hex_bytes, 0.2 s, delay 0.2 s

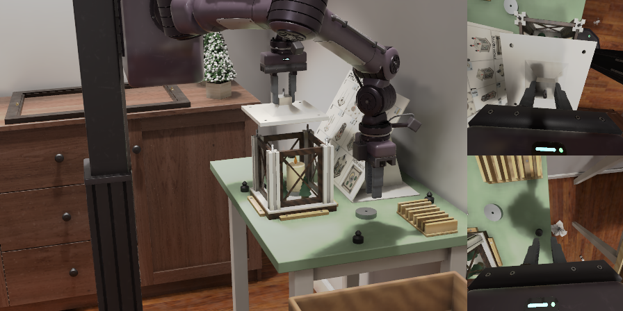R 287 549 1401, 0 100 0, 24 0 -97, 22. L 113 411 1721, -1 100 1, -97 -1 -25, 33. Base. Camera 682, -1 31 95, 100 4 0

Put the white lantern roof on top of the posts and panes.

800800800800800800CDC8987FA88E800800800FEE800800800
